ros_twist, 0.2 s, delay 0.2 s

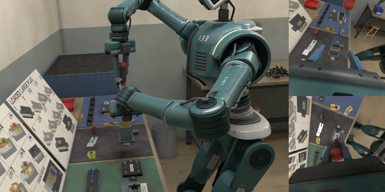R 411 -37 272, 1 0 -100, -85 -52 -1, 29. L 409 58 134, 1 -82 -57, -100 -1 0, 76. Base. Camera 451 1126 554, -10 -94 -31, -99 12 -4

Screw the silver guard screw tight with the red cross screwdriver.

right_twist: {linear: {x: -0.003, y: 0.000, z: 0.005}, angular: {x: 0.04, y: -0.01, z: 2.04}}
right_gripper: {position: 0.000}
left_twist: {linear: {x: 0.000, y: 0.000, z: 0.000}, angular: {x: 0.00, y: 0.00, z: 0.00}}
left_gripper: {position: 0.076}
cmd_vel: {linear: {x: 0.000, y: 0.000}, angular: {z: 0.00}}
